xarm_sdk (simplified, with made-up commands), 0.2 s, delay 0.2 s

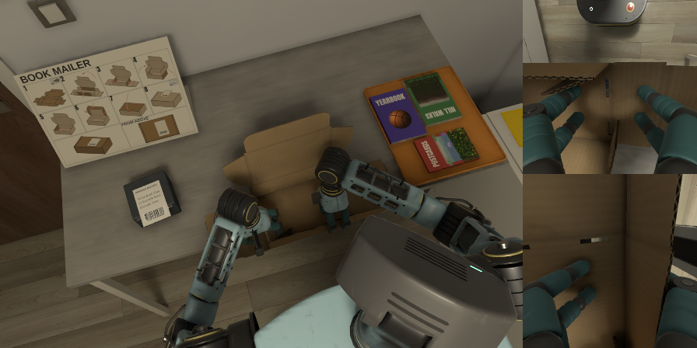R 374 -84 901, -20 0 -98, -98 1 20, 48, tips 18 -30 129, 19 35 131, -19 37 131, -19 -25 129. L 381 110 926, 4 -16 -99, 0 99 -16, 62, tips 18 39 131, 19 -40 131, -19 -40 131, -19 39 131. Base. Camera 22 112 1977, 44 -4 -90, -26 -96 -9
right.set_servo_cartesian([373.6, -83.8, 901.0, 168.6, -0.3, -90.5])
right.set_gripper_position(368)
right.move_thumb(18.5, -29.6, 128.6)
right.move_index(18.6, 35.0, 130.8)
right.move_middle(-18.6, 36.6, 131.1)
right.move_ring(-18.6, -25.0, 129.3)
left.set_servo_cartesian([380.8, 110.1, 926.1, -170.7, 2.1, -179.9])
left.set_gripper_position(473)
left.move_thumb(18.3, 38.6, 131.5)
left.move_index(18.6, -39.8, 131.3)
left.move_middle(-18.6, -39.6, 131.2)
left.move_ring(-18.6, 38.9, 131.3)
base.move(0.0, 0.0, 0.0)

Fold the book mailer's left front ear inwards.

right.set_servo_cartesian([373.2, -85.0, 890.5, 167.2, -0.1, -90.7])
right.set_gripper_position(437)
right.move_thumb(18.5, -38.6, 130.6)
right.move_index(18.6, 35.6, 131.0)
right.move_middle(-18.6, 35.6, 131.1)
right.move_ring(-18.6, -36.9, 131.2)
left.set_servo_cartesian([352.6, 178.3, 925.1, -162.0, 4.7, -175.8])
left.set_gripper_position(480)
left.move_index(18.6, -40.8, 131.3)
left.move_middle(-18.6, -39.3, 131.8)
left.move_ring(-18.6, 39.2, 131.1)
base.move(0.2, 0.0, 0.0)
